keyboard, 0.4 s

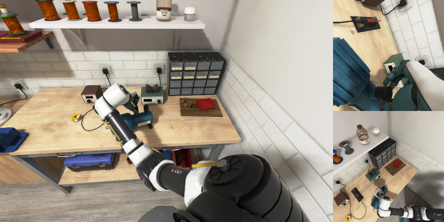R -155 503 548, 39 91 15, -36 0 93, 29, tips 15 24 124, 24 68 125, 6 68 125, -10 40 66, -22 39 60. Base. Head -46 42. Camera 1465, 1 68 73, 100 -2 0

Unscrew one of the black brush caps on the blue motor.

> w1 e3 x7 thumb 0 -1 0 index 0 -6 0 middle 0 -7 0
